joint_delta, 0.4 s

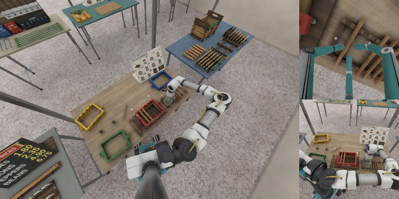R joints 108 64 -122 97 -86 70 -85, 506 -341 51, -1 0 -100, 44 -90 0, 28, tips 0 -21 200, 18 11 199, -18 10 199. Torso joints 309. Base. Camera 97 -26 1053, 42 -11 -90, -26 -97 0

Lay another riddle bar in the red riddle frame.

R491498499498495489502499t500500500i499500500m500500500 B500500500
